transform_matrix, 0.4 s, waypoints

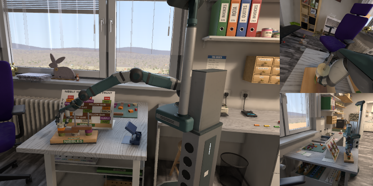R 513 659 863, -17 33 -93, 89 46 0, 43, tips 15 17 124, 24 74 125, 7 75 125. Base. Camera -622 975 1341, 74 -63 -23, -64 -77 4
matrix: -0.425 0.890 -0.166 0.513 0.826 0.457 0.332 0.659 0.371 0.004 -0.929 0.863; gripper: 0.043; thumb: 0.015 0.017 0.124; index: 0.024 0.074 0.125; middle: 0.007 0.075 0.125
base: 0.000 0.000 0.000

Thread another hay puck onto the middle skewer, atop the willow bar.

matrix: -0.407 0.901 -0.149 0.526 0.843 0.434 0.317 0.618 0.351 0.004 -0.936 0.962; gripper: 0.071; thumb: 0.015 0.003 0.124; index: 0.024 0.090 0.125; middle: 0.007 0.090 0.125
